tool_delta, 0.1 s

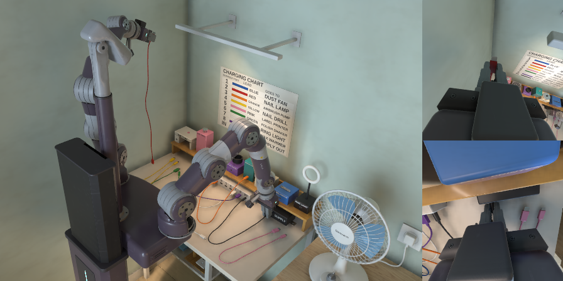R 285 1125 1305, 17 97 18, 72 0 -70, 9. L -227 479 1614, 39 42 82, 87 11 -47, 15. Base. Camera 1154, 2 51 86, 100 -4 0

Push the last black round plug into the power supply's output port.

R502500500500502500491 L501501502500500500485 B500500500
